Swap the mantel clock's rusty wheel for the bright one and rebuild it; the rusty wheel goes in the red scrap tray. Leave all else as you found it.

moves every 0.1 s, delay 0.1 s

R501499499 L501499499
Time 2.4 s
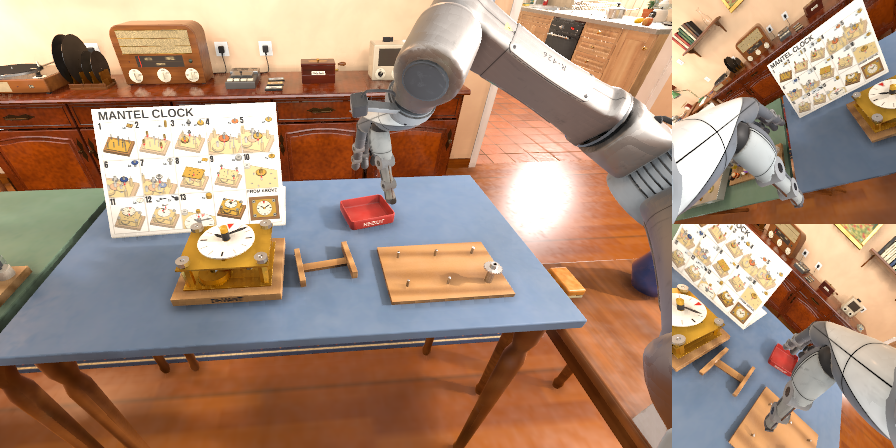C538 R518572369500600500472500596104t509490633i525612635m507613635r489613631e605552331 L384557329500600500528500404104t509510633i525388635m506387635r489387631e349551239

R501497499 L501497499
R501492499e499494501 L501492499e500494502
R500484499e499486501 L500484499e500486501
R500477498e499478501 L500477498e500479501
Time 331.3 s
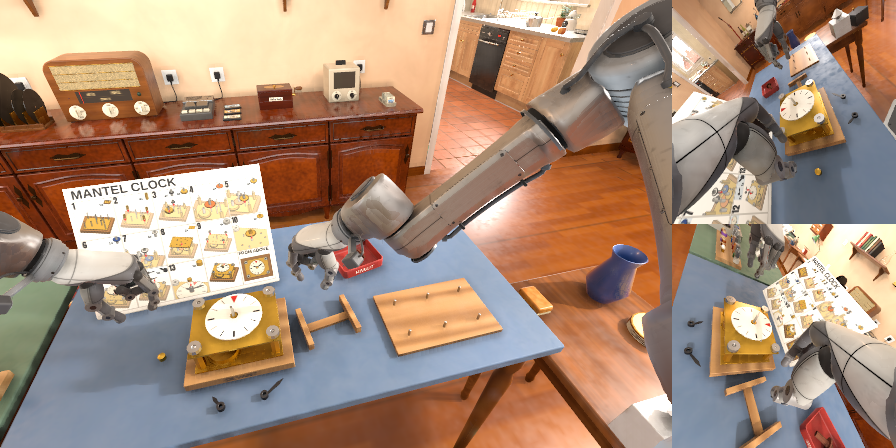C538 R490622357497600502409496541021t514524634i516577635m506547580r489543571e585520334 L412623339503600501414503449020t514475634i516423635m507453580r489457571e362526261

Lt500501501i500498501
Lt498509502i499490502
Lt496521502i499477501
Lt495529499i500471498
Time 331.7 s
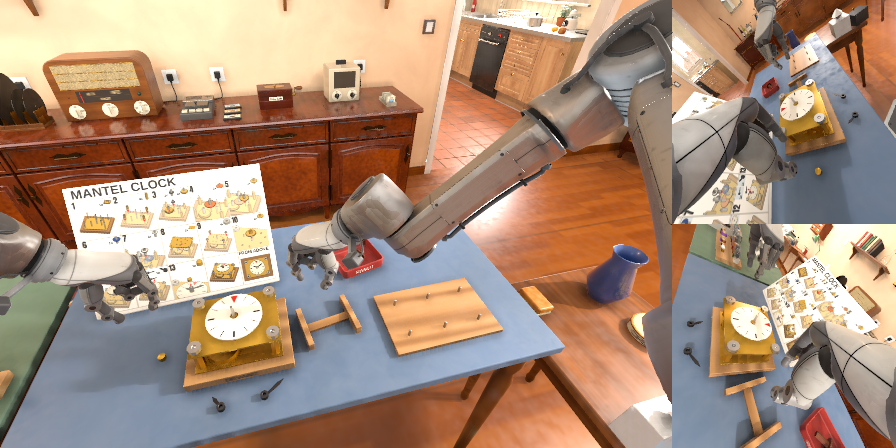C538 R490622357497600502409496541021t514524634i516577635m506547580r489543571e585520334 L412623339503600502414503449025t514477635i516420637m507453580r489457571e362526260

Lt496526497i501476497
hold
L501499499
hold
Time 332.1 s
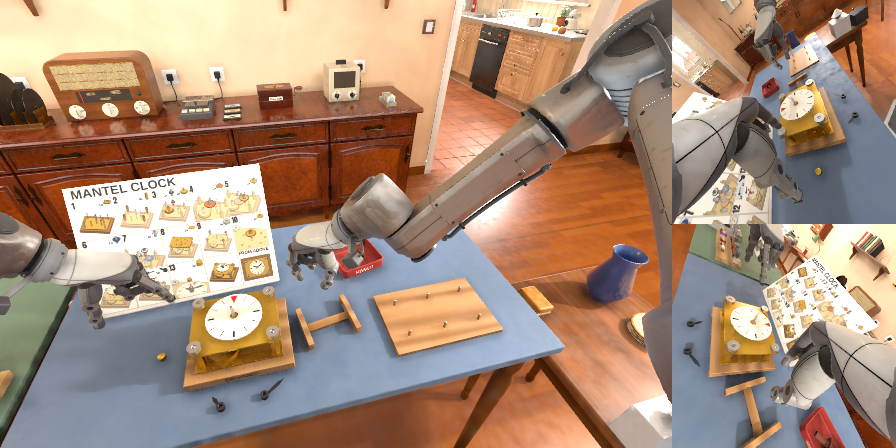C538 R490622357497600502409496541021t514524634i516577635m506547580r489543571e585520334 L412623339503600501414503449071t509508634i516389634m507453580r489457571e362526260

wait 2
Rt500499501i500503501
Rt498490502i499513502
Rt496478501i499525501
Rt495471499i500530499
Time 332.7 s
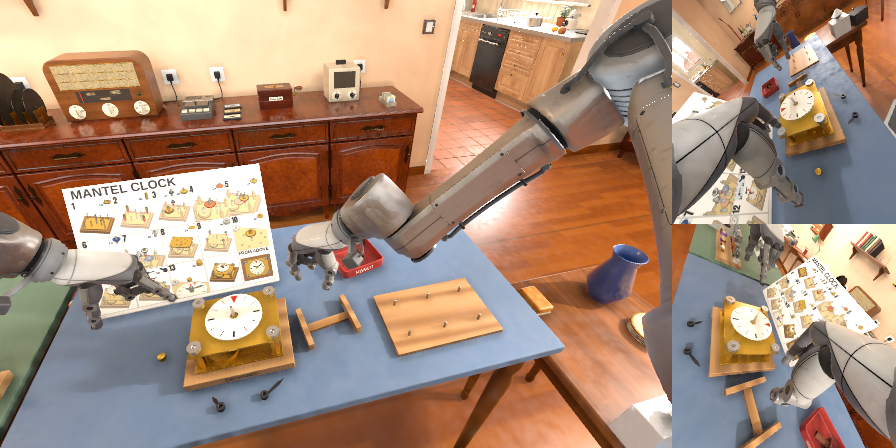C538 R490622357497600502409496541031t513519636i516585637m506547580r489543571e585520334 L412623339503600502414503449073t509510633i516388634m507453580r489457571e362526260

Rt496475497i501522497
hold
hold
hold
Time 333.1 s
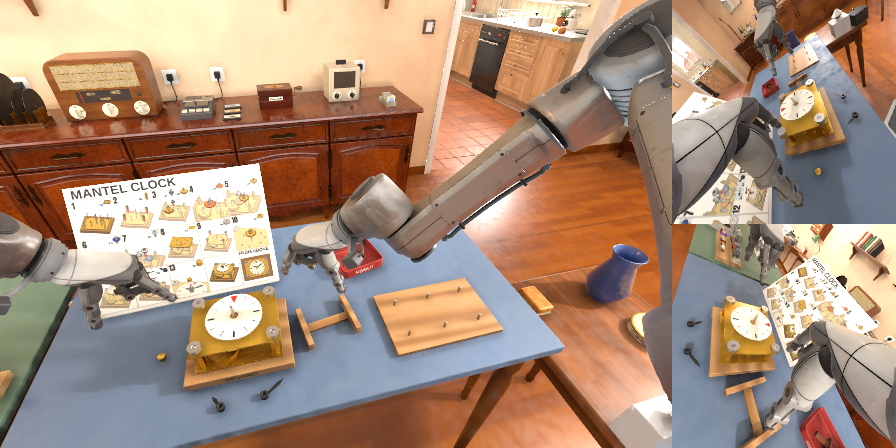C538 R490622357497600502409496541072t509491633i516612634m506547580r489543571e585520334 L412623339503600502414503449073t509510633i516388634m507453580r489457571e362526260

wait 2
L509493493t501496501i500504501
L520491486501499500500t501493501i500507501
L533502478501498499500t502490501i500510501
L542519472501498499500t502490500i500510500
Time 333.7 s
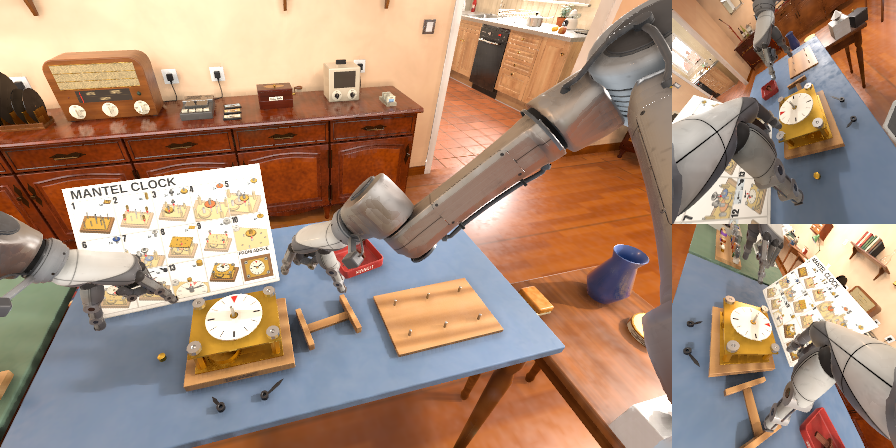C538 R490622357497600502409496541073t509490633i516612634m506547580r489543571e585520334 L416621336503600502414503449067t509506634i516392635m507453580r489457571e362524259

L545529469501498499500t502490500i500510500
L546532468501498498500t502490497i500510496
L545532469501498498500t502490493i500510492
L543532470501498498500t503490490i500510489
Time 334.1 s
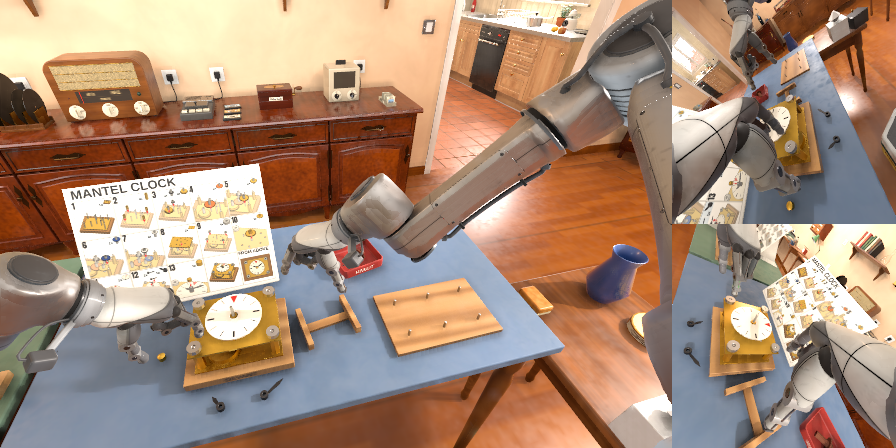C538 R490622357497600502409496541073t509490633i516612634m506547580r489543571e585520334 L434631325504600503416505446047t511493634i516406635m507453580r489457571e362529263

L534534476501498498500t502490491i500509492
L524536483501498498500t502490495i500510496
L512534491t502491498i501510499
L504529496i501506499
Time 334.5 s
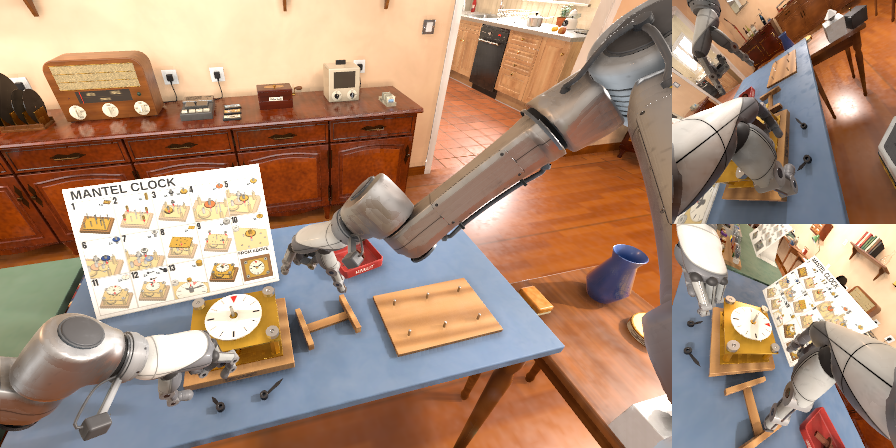C538 R490622357497600502409496541073t509490633i516612634m506547580r489543571e585520334 L448646315506600504418508443027t515480623i516419624m507453580r489457571e363543269

L500517499501500500500i501505500
Lt500497500
Lt501496500
Lt499500499i500504499m500500499r500500499
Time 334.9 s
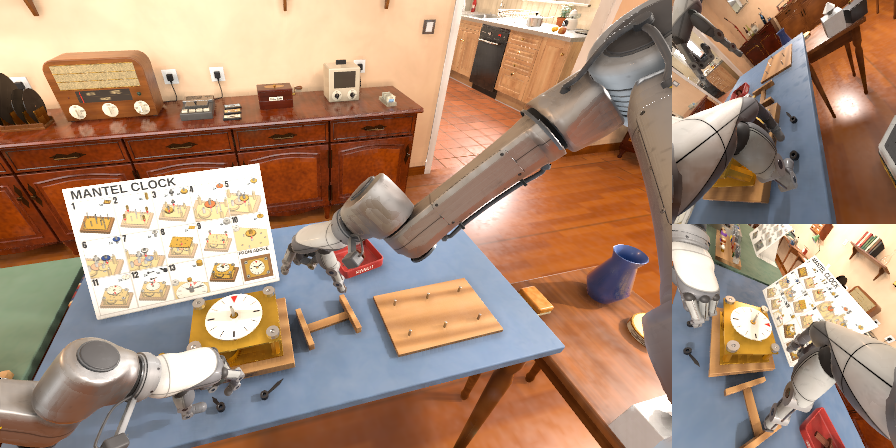C538 R490622357497600502409496541073t509490633i516612634m506547580r489543571e585520334 L449654314507600505418508443018t516474622i518427624m507453580r489457571e363552270

Lt500498500i499500500m500499500r499500500
Lt500499500m500499500r500500501
Li500499500m500500501r500500501
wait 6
L501509500500503500500
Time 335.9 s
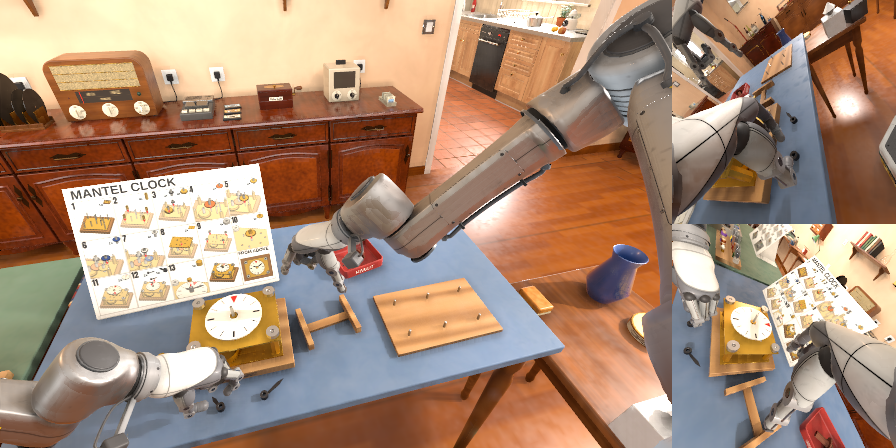C538 R490622357497600502409496541073t509490633i516612634m506547580r489543571e585520334 L449654314507600505418508443014t516471622i518428623m507453581r489457572e362552270

L501517500500506500500
L501519500500506500500
L500514500
L500508499
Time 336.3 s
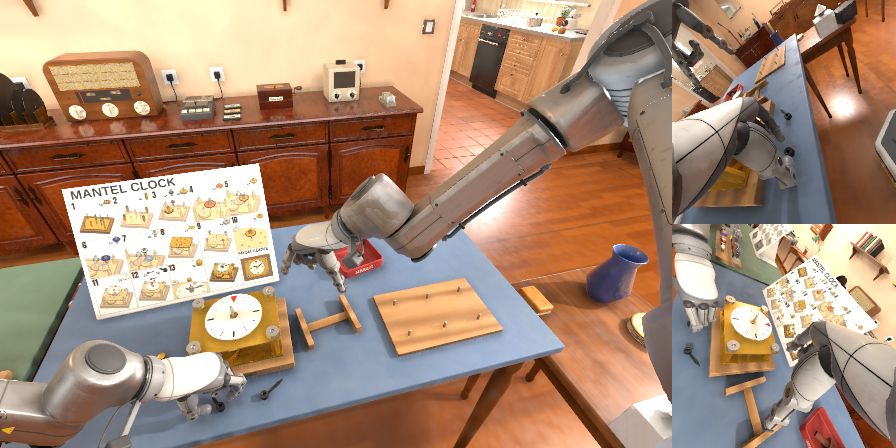C538 R490622357497600502409496541073t509490633i516612634m506547580r489543571e585520334 L449659315507600504415508448014t516471622i518428623m507453581r489457572e363557270

hold
L501501498
hold
Lt500501501
hold
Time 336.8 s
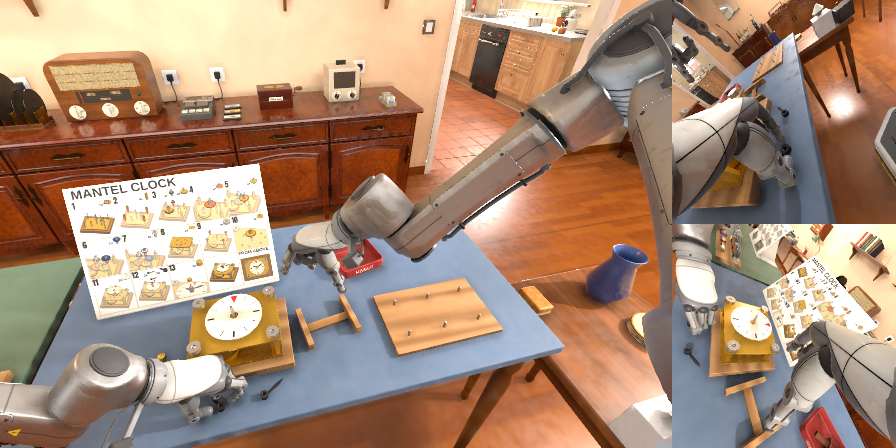C538 R490622357497600502409496541073t509490633i516612634m506547580r489543571e585520334 L449661315507600505414508449014t516470622i518428623m507453581r489457572e363559270

Lt500499501i500502500
Lt500496501i500505500
hold
Lt501496500i501505500
Lt501496500i501505500
Lt501496500i501505500
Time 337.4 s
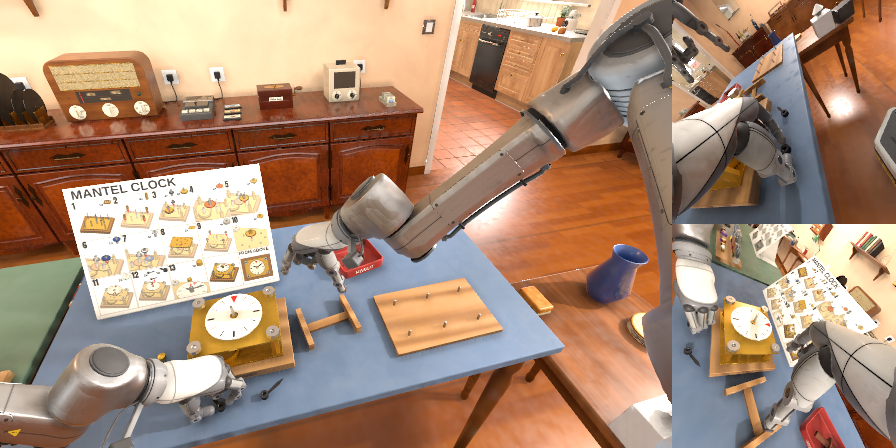C538 R490622357497600502409496541073t509490633i516612634m506547580r489543571e585520334 L449661315507600505414508449008t517467622i518432624m507453580r489457572e363559270

L501500499i500505500
Lt500497501i500505500
Lt500499500i500502499r500500499
L500498499t500496499i501504498m500500497r500500497
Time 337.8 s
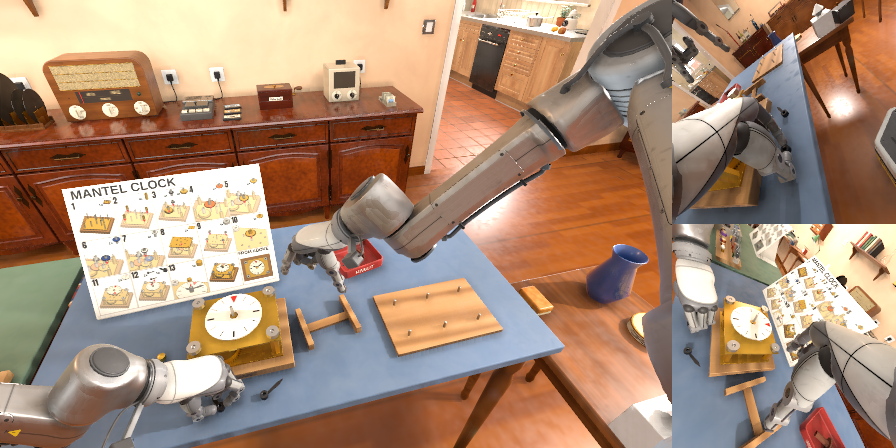C538 R490622357497600502409496541073t509490633i516612634m506547580r489543571e585520334 L449661315507600505414508449003t517464622i519437624m507453580r489457572e363559270

L500496499t500495498i501505497
L500489499t500494498i501506497m500500496r500500497
L501484499m500500497r500500497
L501488499t500494499m500500497r500500497
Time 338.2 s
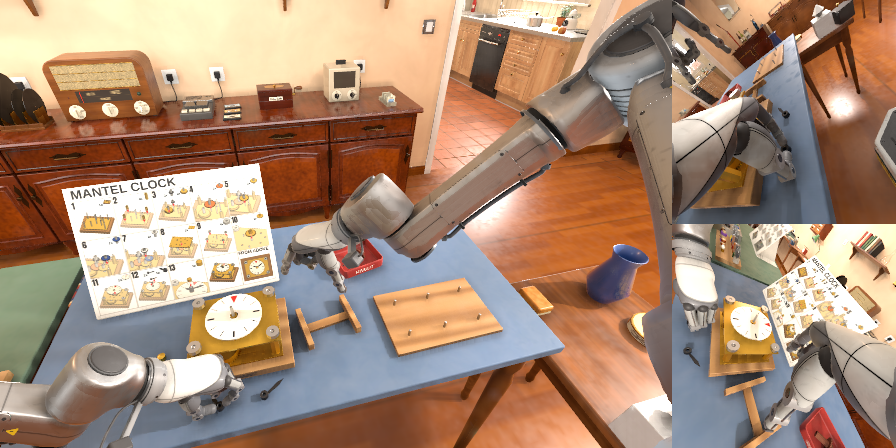C538 R490622357497600502409496541073t509490633i516612634m506547580r489543571e585520334 L449659315507600505414508449002t517463622i519437623m507453577r489457569e363558270

Lt500495498i501505498m500500497r500500497
Lt500495498m500500497r500499497
hold
Lt500495499m500500497r500499497
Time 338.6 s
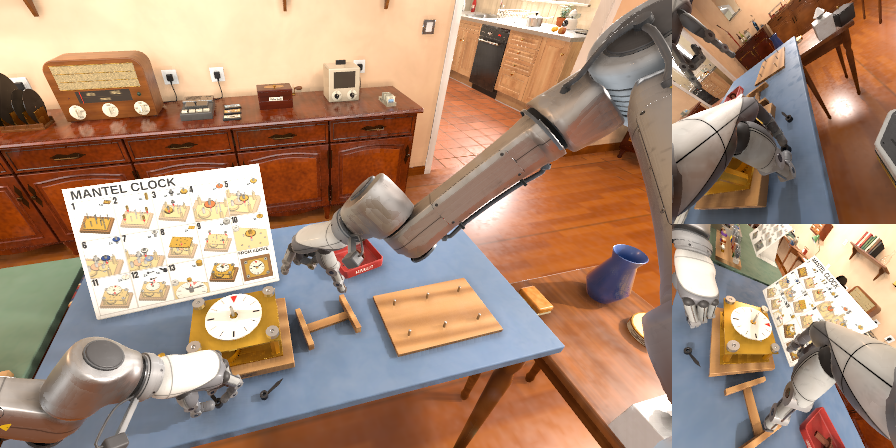C538 R490622357497600502409496541073t509490633i516612634m506547580r489543571e585520334 L449657315507600505415508449002t518463622i519437623m507453573r489456565e363555270

hold
Lt500495499m500500497r500499497
L500499499
Lt500495498m500499498r500499499
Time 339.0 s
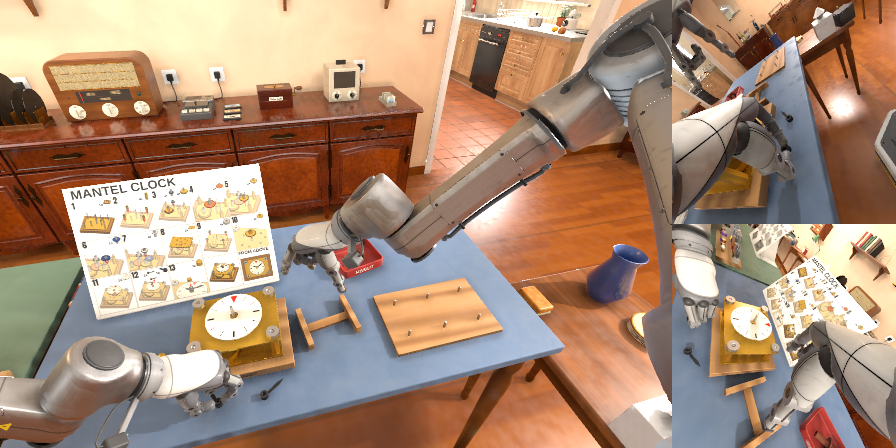C538 R490622357497600502409496541073t509490633i516612634m506547580r489543571e585520334 L449657315507600505415508449002t517463622i519437623m507453570r489455562e363555270

hold
L500499499
hold
hold
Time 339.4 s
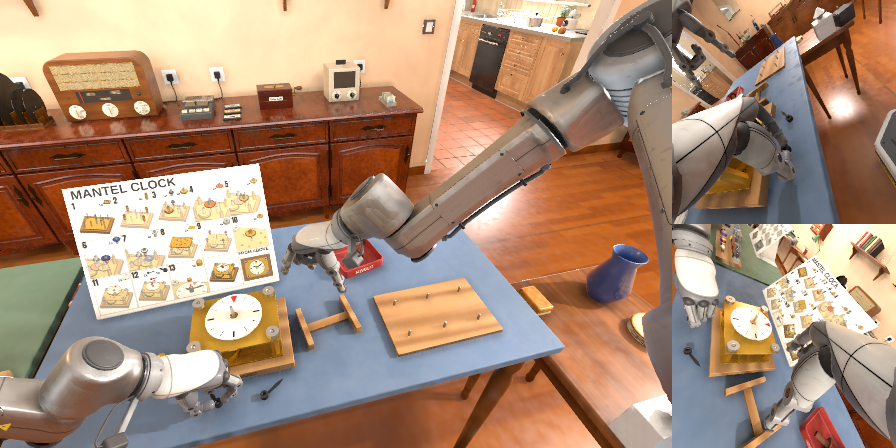C538 R490622357497600502409496541073t509490633i516612634m506547580r489543571e585520334 L449657315507600505415508449002t518463622i519437623m507452568r489454561e363555270

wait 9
R495494490t501503501i500496501 L500480499501497500500
R489491480500501501500t501506501i500492501 L500460499501494500500
R481502466500502501500t502509501i500489501 L500443499501491500500e502445495
R477520456500503501500t502510500i500489500 L501438501501489500500
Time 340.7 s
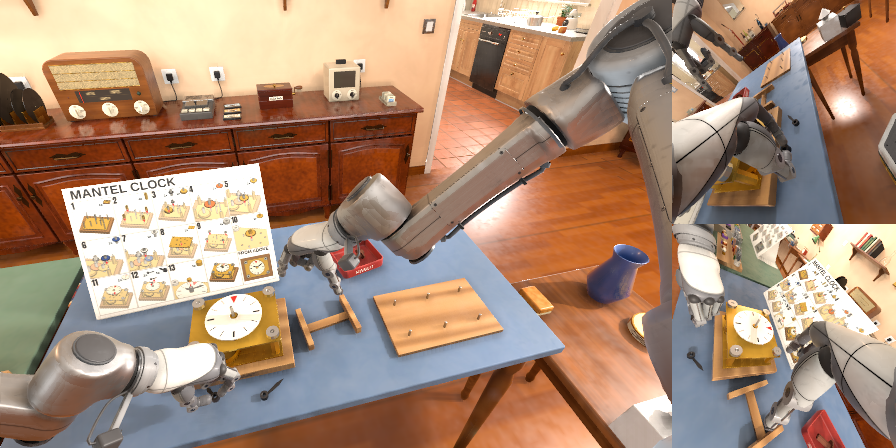C538 R488621353496600502409496542068t509493634i516608635m506547580r489543571e584519334 L449649315507600506417509445002t518463622i519437623m507452568r489454561e362548268

R474530453501504501500t502510500i500489499 L502440514501488501500
R473532453501504502500t502510498i500489495e469545519 L503449529501488501500
R473533453501504502500t502510495i500490492e463547517 L503467547501488501500
R475533455501504502500t502510492i500490490e461549513 L504486558502488501500
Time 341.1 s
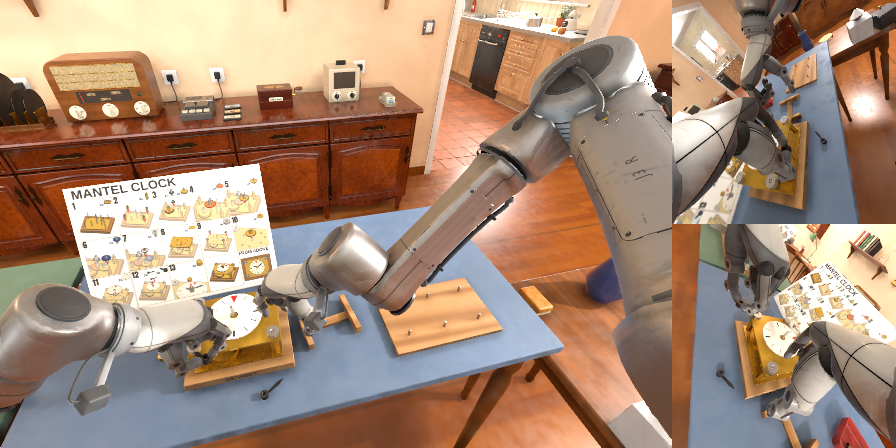C538 R477631336495600503412495546047t511506634i516592634m506547580r489543571e574534341 L449625321505599508427510433002t518463621i519437623m507452568r489454561e366525268

R480536465501503502500t502509490i500491493e467551508 L504498558502489501500
R487537476501502502500t502510493i500490497e476548504 L504504550502490501500
R494534487t502510496i501490499e487538501 L503512533502493501500
R499528494500501501500i501494500 L503518517502495500500
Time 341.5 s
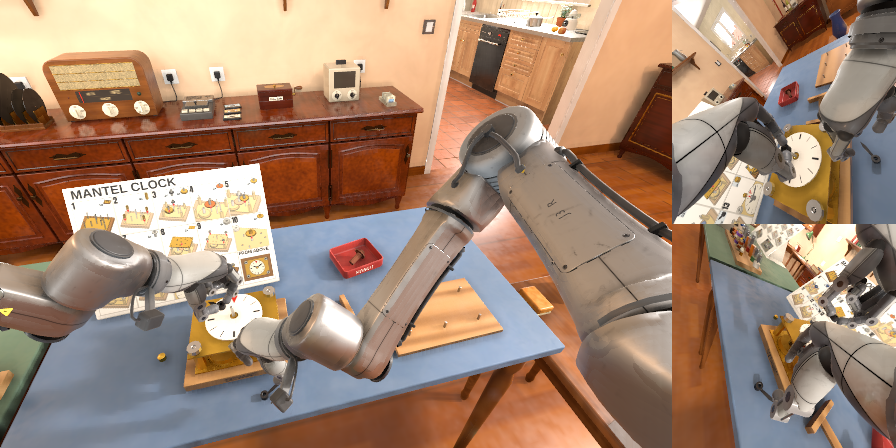C538 R469646321493600504414492551028t514518623i517579624m506547580r489543571e560554345 L450623344503599510438510422002t518463621i519437623m507452568r489454561e377521278

R501515498t501505500i501496500 L501513506501497500500
Rt500504500
Rt500501500
R501500499i500496498r500500499
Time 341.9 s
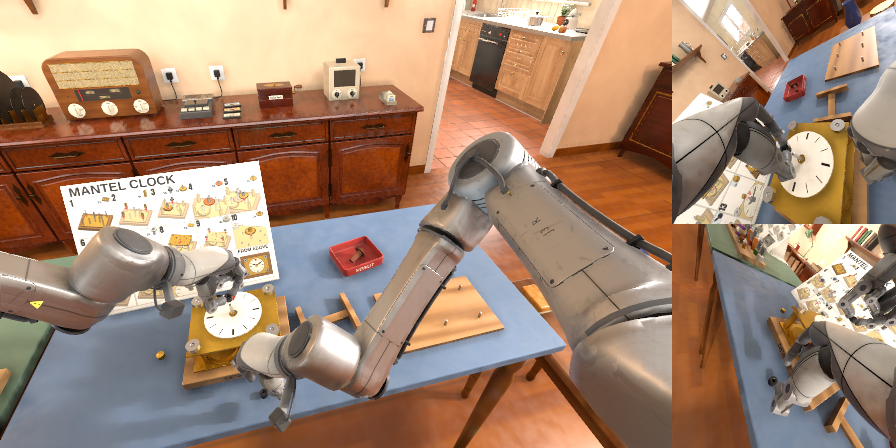C538 R468652320493600504415491551017t516526622i518573624m506547580r489543571e559560345 L451626349502599511442510419002t518463621i519437623m507452568r489454561e378525282

Rt500502500i499500500r500501500
Rr500501500
Rr500500501
hold
R500500499 L501500499
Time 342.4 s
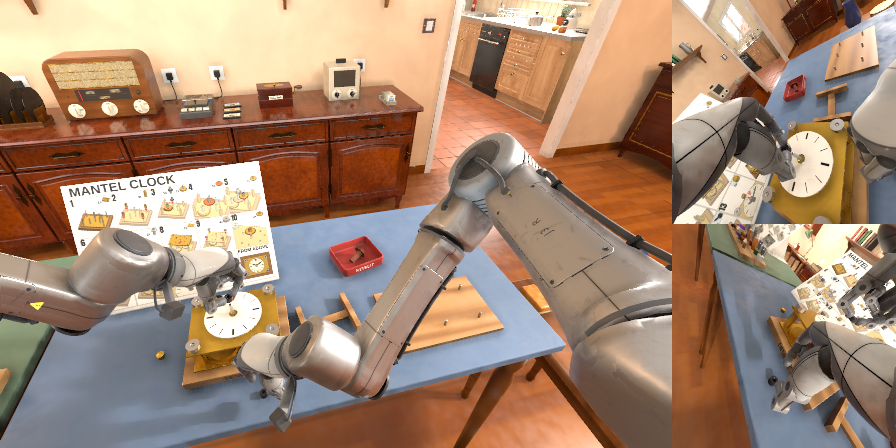C538 R468652320493600504415491551014t516529622i517572624m506547580r489544571e559560345 L451626349502599511442511419002t518463621i519437623m507452568r489454561e378525282

R501508499501501500500 L501502500499499500500
R501517499501502500500 L501505500497498500500
R501519500500502500500 L501505500
R501515500e500512498 L501505499
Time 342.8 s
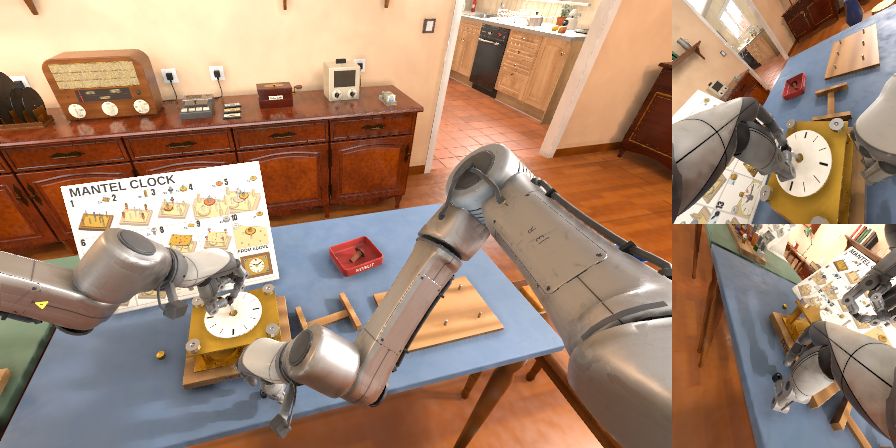C538 R468657320493600505415491553014t516529622i517572624m506547580r489543572e559564345 L451627349502600509443509418002t518463621i519437623m507452568r489454561e379525283

R501507499e497505498 L500504499
R500502498 L500504499
L500505498
L501505499
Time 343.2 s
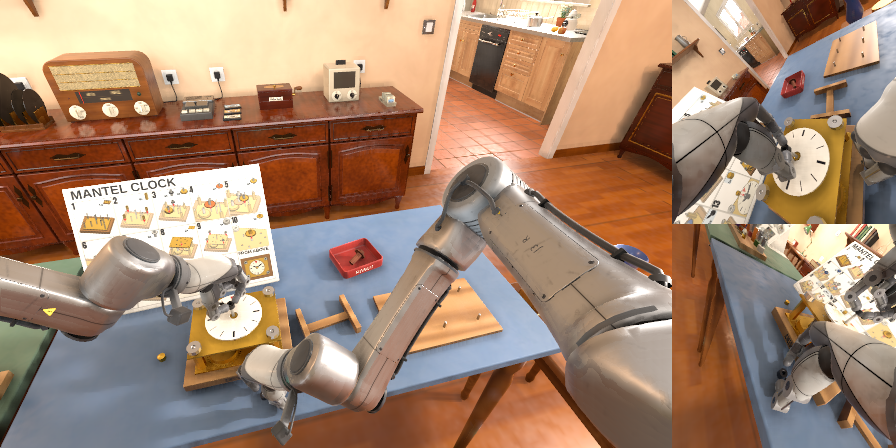C538 R468661320493600505416491553014t516530622i517572624m506547580r489543572e558568344 L451631349502600509444508418002t518463621i519437623m507452568r489454561e379528284

L501508500
L500510500
L500511499
Rt500499501 L501510499
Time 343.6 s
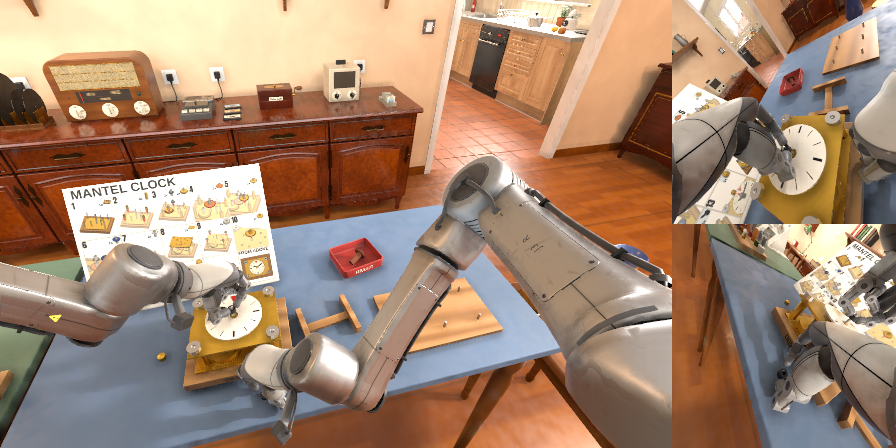C538 R468661320493600505416491553014t516530622i517572624m506547580r489543572e558568344 L451635349502600509444508418002t517463621i519438623m507452568r489454561e379532285

L501506499
Rt500499502
hold
hold
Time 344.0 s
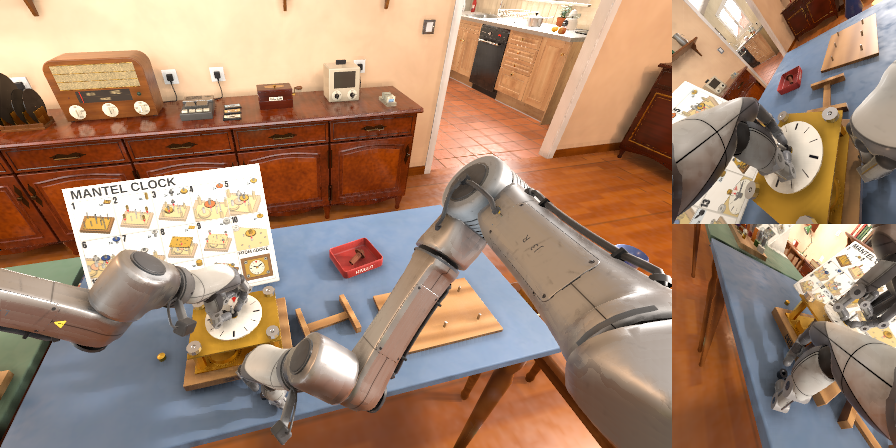C538 R468661320493600505416491553014t516530622i517572624m506547580r489543572e558568344 L451637349502600509443508418002t517463621i519438623m507452568r489454561e378535285

Rt500502501i500496500 Lt500497499i500502499
Rt501505500i501494499 Lt500499500i500501500
Lt500501500i500499500
Rt501505500i501494500
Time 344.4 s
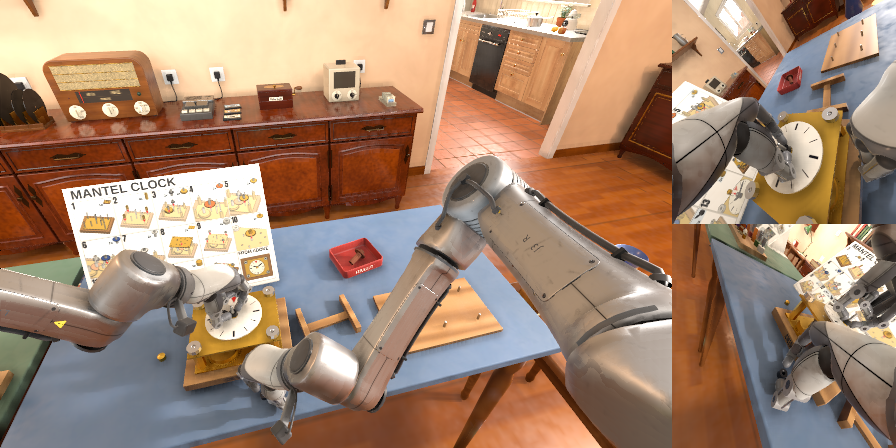C538 R468661320493600504416492553009t517532622i518569624m506546580r489543572e558568344 L451637349502600509444508418003t517464622i519437624m507452568r489454561e378535286

Rt501504500 Lt500501500i500499500
Ri500495500 Lt500501500i500499500
Rt500504501i500494500 Lt499505500i499495500m500500501
R501500500t500499500i500499499 Lt499507500i499492500m500501506r500502505
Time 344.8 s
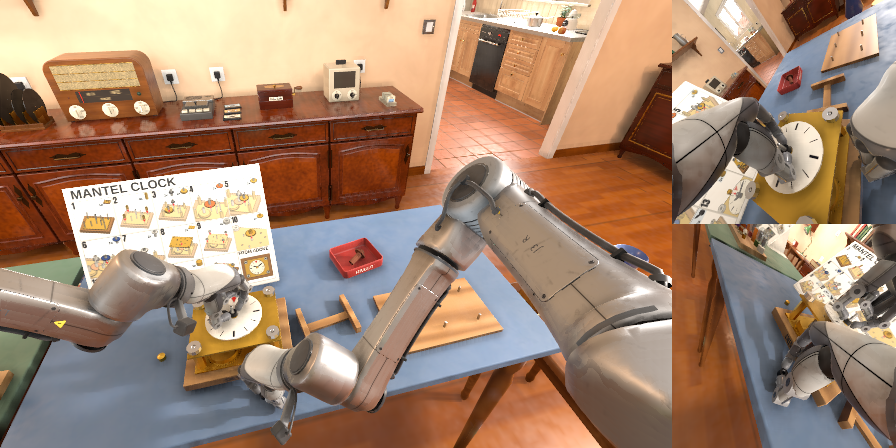C538 R468661320493600505416491553003t517536622i519565624m506546580r489543572e558568344 L451637349502600509444508418006t517465622i519435624m507452568r489454561e378535285

R501498500t500502499i501496498m500501500r500500499 L500497499r500501506
R501496500t500505498i501494496m500500497r500500497 L500494499t499502500m500500507r500500507
R501489499t500505498 L501488499m500500506r500501506
R501484499t500505498i500495498m500500497r500500497 L499482498m500500505
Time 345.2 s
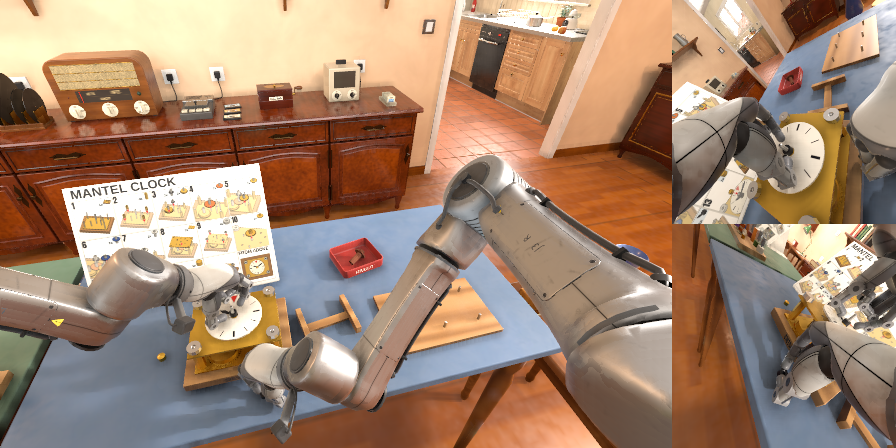C538 R468660320493600505416491553002t517537622i519563623m506547578r489544570e559568344 L451636349502600509444508418015t516471622i518428624m507453576r489455567e378534285

R500487498t500505499m500500497r500500497 L489475495500503500500
Rt500505499m500500497r500500497 L474472493500506500500r500500501
R500499499t500505499m500500497r500500497 L456480489499508499500m500500501
Rt500505498i501495498m500500497r500500497 L443492485499509499500
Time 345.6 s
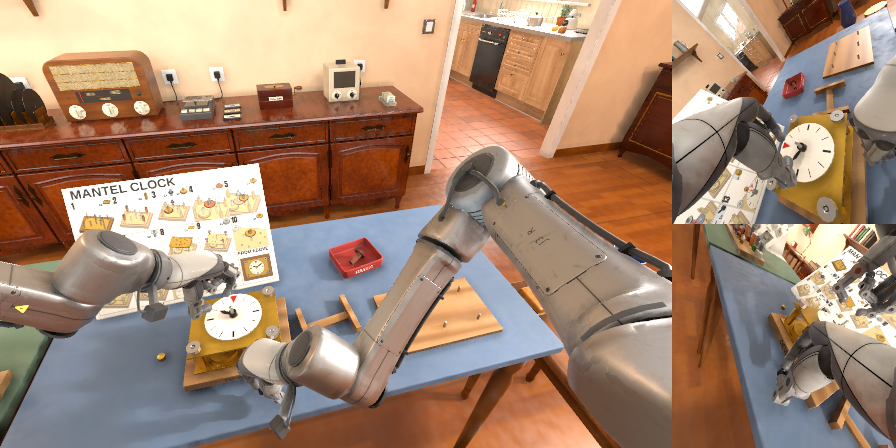C538 R468656320493600505416491553001t518537622i519563623m507547574r489544566e559565344 L444626347503600509439509421015t516471622i518428624m507453579r489457571e375526279

L436500483499510499500
Rt500505498m500500497r500501497 L437507483499511499500
L450524486499511499500
Rt500504499m500501497r500501498 L464542490499510500500
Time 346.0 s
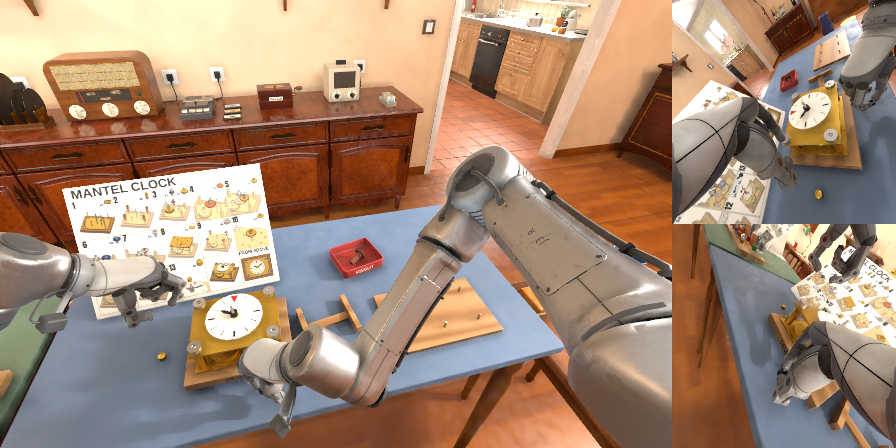C538 R468656320493600505416491553001t518538621i519563623m507547571r489544563e559565345 L419627341505600508428509431015t516471622i518428624m507453580r489457571e362528262

L481550496499509500500
Rt500505499m500501498r500501499 L494549499499508500500
L501541499499505500500
L501530499500502500500
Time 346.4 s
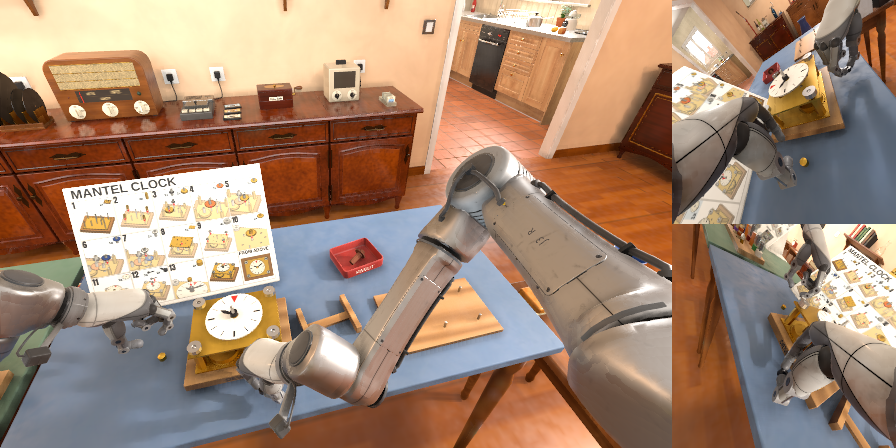C538 R468656320493600505416491553002t518537622i519563623m507548568r489545561e559565344 L412647339507600505420509441015t516471622i518428624m507453580r489457571e358545261

Rt500505498m500501500r499501499 L501516498
hold
hold
hold
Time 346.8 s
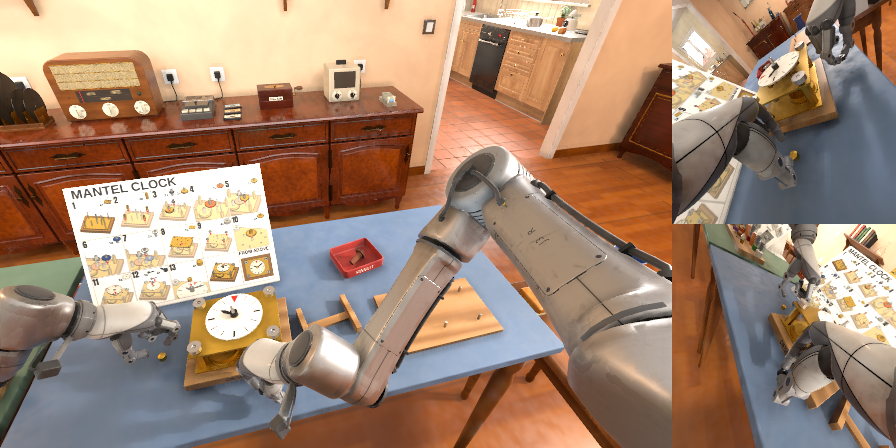C538 R468656320493600505416491553002t518538621i519563623m507549568r488546560e559565345 L412653339507600505420509441015t516471622i518428624m507453580r489457571e358552262

L501499500
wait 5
R502499499
L502499500
hold
hold
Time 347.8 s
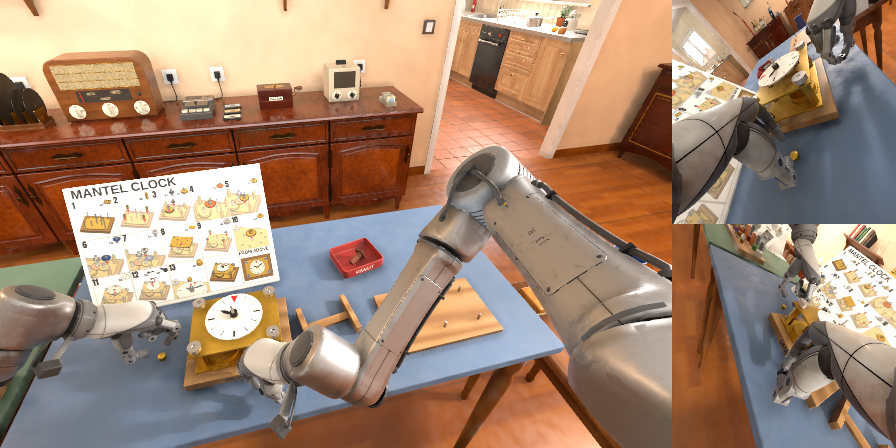C538 R468656320493600505416491553002t518538621i519563623m507549568r488546560e559565344 L412654339507600505420509441015t516471622i518428624m507453580r489457571e358552262

hold
R501480499e499483501 L501508499
R501460499501501500500e499465502 L502517500500501500500
R501444500501502500500e501450501 L502519499e502523503
R500439501500502500500e503444498 L501515499e502518502
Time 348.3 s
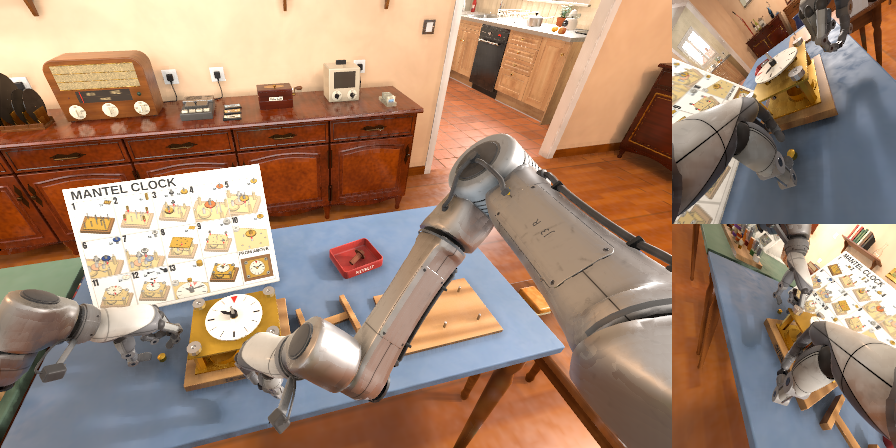C538 R468649320493600505416491554002t518538621i519563623m507549568r488546560e559559345 L412658339507600505419509442015t516471622i518428624m507453580r489457571e359556263

R494441511500502500500e503442495 Le501511502
R485446525501502500500e500445493 L501500500t500500501
R477466540501502500500e495463494
R471485549500502500500e489481497
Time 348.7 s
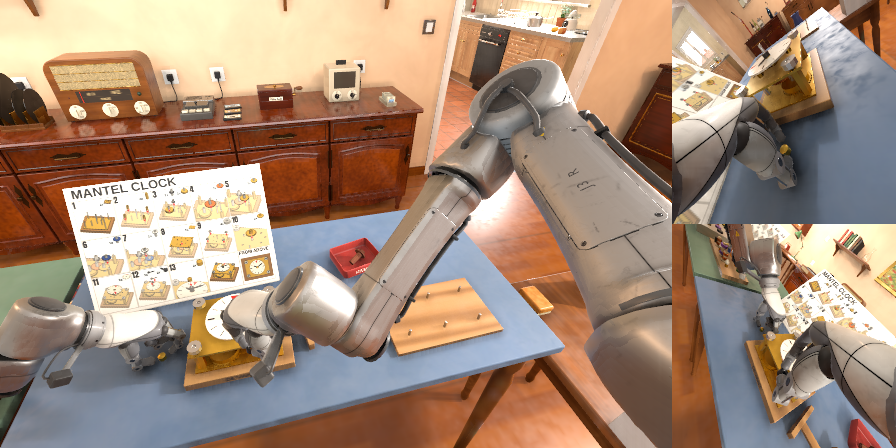C538 R465625325493600506418490556002t518538621i519563623m507549568r488546560e560535344 L412661340507600505419509442014t516471621i518428624m507453580r489457571e359559263

R471498550500502500500e483494499
R475504544501502501500e483503501
R484512529
R493518515501501501500 Lt500501502
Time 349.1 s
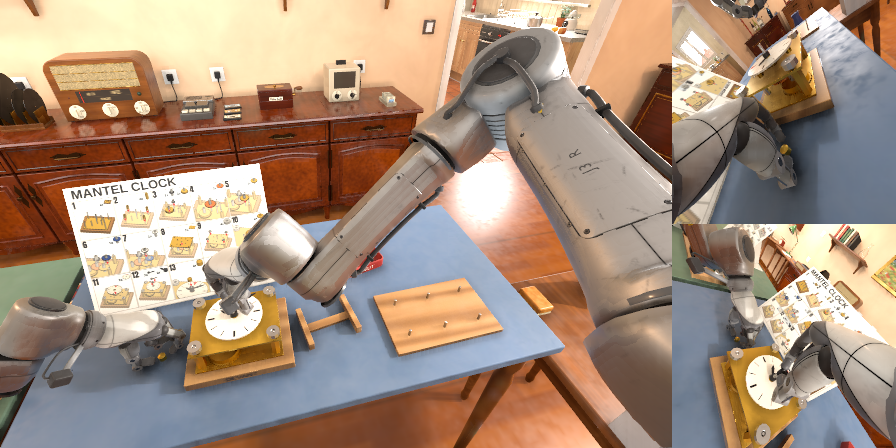C538 R454623345493600506419491558002t518538621i519563623m507549568r488546560e554530342 L413661339507600505419509442014t516470621i518428624m507453580r489457571e359559263

R498514505
hold
R501500500
Rt500505499
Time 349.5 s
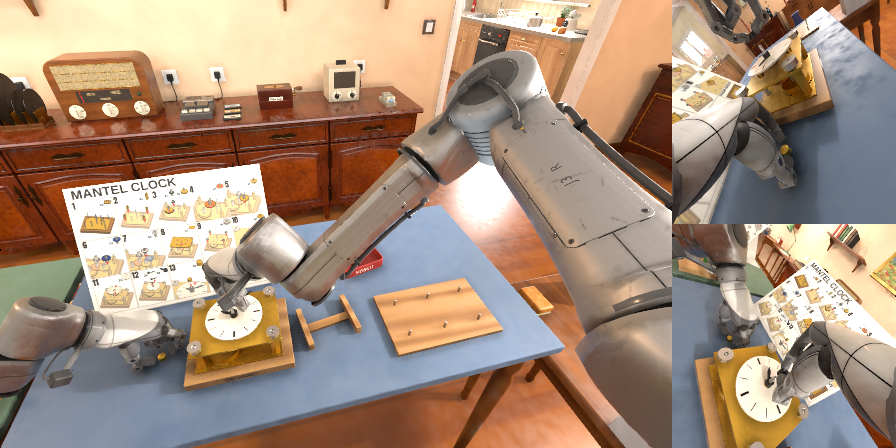C538 R452628349493600507420490559002t518538621i519563623m507549568r488546560e552535344 L412661339507600505419509442014t516471622i518428624m507453580r489457571e359559263

hold
hold
R501502499501500500500 Lt501497500i500504500
R500505499 Lt501495500i500505500
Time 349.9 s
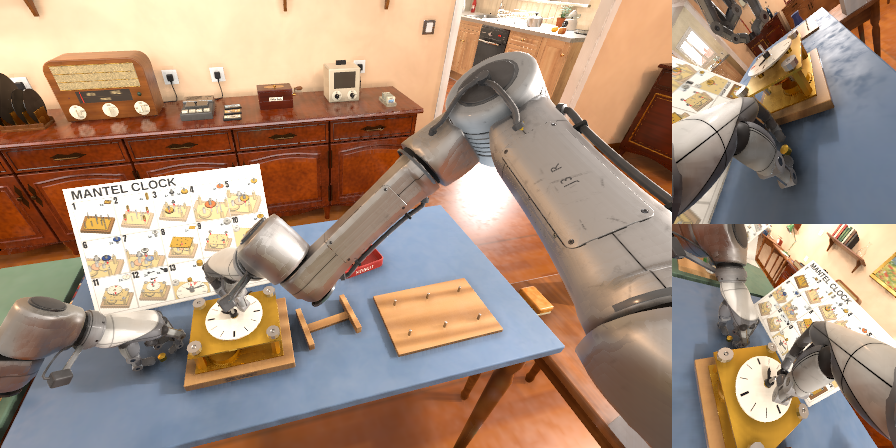C538 R452628349492599507420490559002t518538622i519563623m507549568r488546560e552536344 L412661340507600505419509442014t516470622i518428624m507453580r489457571e359559263

R500506499 Li500505500
R501505499 Lt501496500i501505500
R502504499501500500500 Lt501496501i501505500
R501504499 Li501505500
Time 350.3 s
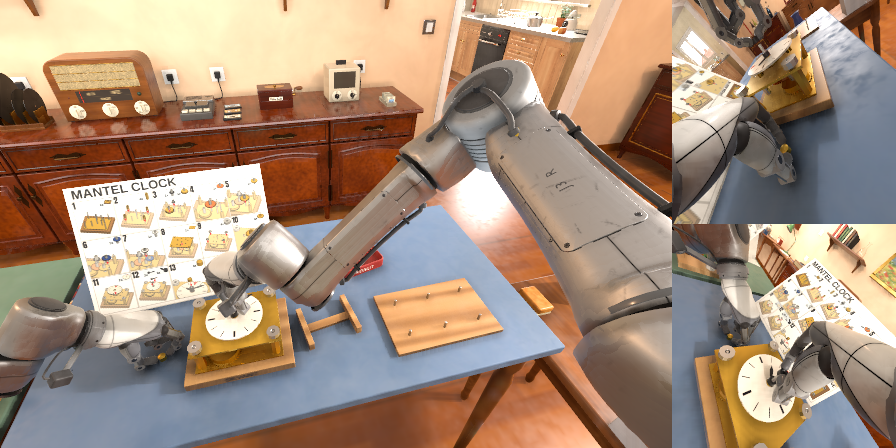C538 R451630349493599508420490559002t518538622i519563623m507549568r488546560e552538344 L412661339507600505419509442006t517466622i518433624m507453580r489457571e359559263

R501505499 Lt500499501i500505500
R501505499t500505498 Lt500499499i500503498
R501508499t500505499i501496499 L501498499t500496498i500505497m500500497r500500497
R501510500t500505499 L501496499t500495498i501505497
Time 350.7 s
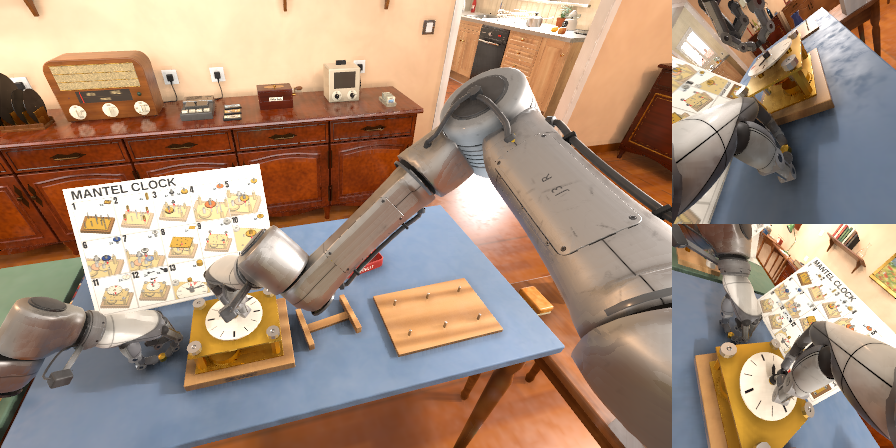C538 R451632349493599508420489559002t518538622i519563623m507549568r488546560e552540344 L412661340507600505419509442003t517464622i519436625m507453580r489457571e359559263

R501506500t500505498 L501489500t500494499i501505498m500500496r500500497
Rt500505498 L501484500t500494499m500500497r500500497
L501487499t500494499m500500497r500500497
L501494499t500495498m500500497r500500497
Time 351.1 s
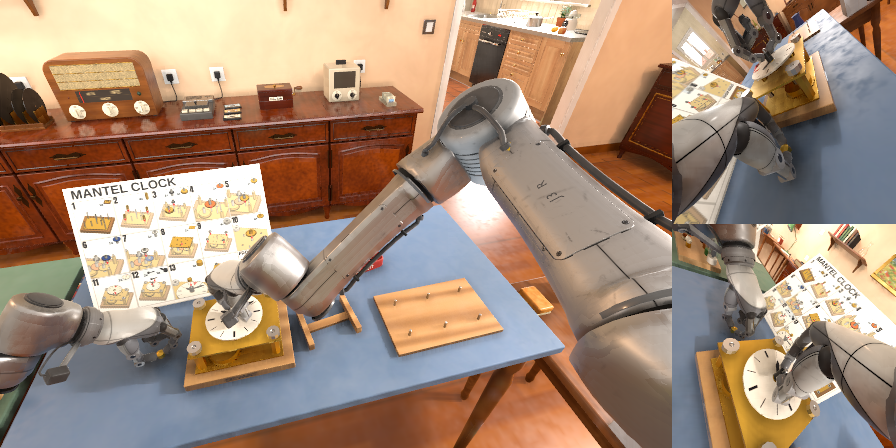C538 R451635349493599508420489559002t518537621i519563624m507549568r488546560e552543344 L412658340507600505419509442002t517464622i519437624m507453576r489456567e359557263

R501500499 Lt500495498m500500497r500499497
hold
Lt500495499m500500497r500499497
hold
